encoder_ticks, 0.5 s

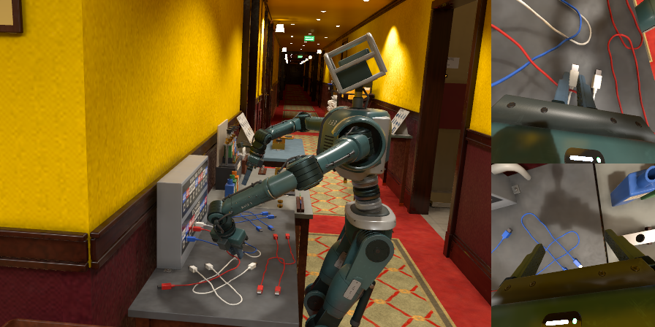R joints 85 64 -97 119 65 -71 59, 458 -266 158, 34 0 -94, 1 -100 1, 110. L joints 75 57 -108 74 127 -69 -115, 427 312 41, -25 -50 -83, -89 45 0, 15. Torso joints 444. Base. Camera 287 1739 645, 8 -98 -20, -99 -9 4
3014,2774,946,3397,2791,1244,2721,110,2907,2693,823,2888,3488,1260,745,15,444,0,0,2048

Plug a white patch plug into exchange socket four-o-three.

3015,2774,946,3397,2792,1244,2720,110,3022,2822,849,3095,3457,1338,1091,0,443,0,0,2048
